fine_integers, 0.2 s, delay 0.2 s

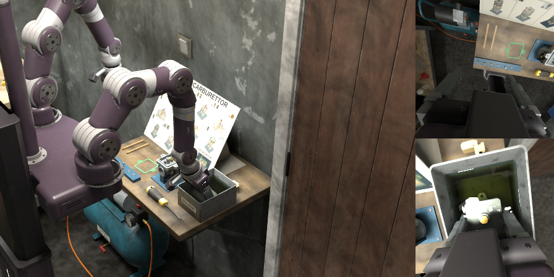R 431 -185 42, 34 0 -94, -1 -100 0, 69. L 378 267 230, 1 0 -100, 0 -100 0, 94. Base. Camera -500 -1341 1255, 53 64 -55, 77 -63 0
43141,-18462,4157,30917,-79,5447,6854,37784,26720,22960,-31396,7,-114,9400,0,0,0

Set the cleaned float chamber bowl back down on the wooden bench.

43784,-18894,5110,30939,-88,5414,5853,37853,26646,22947,-31393,7,-105,9400,-1,5,2
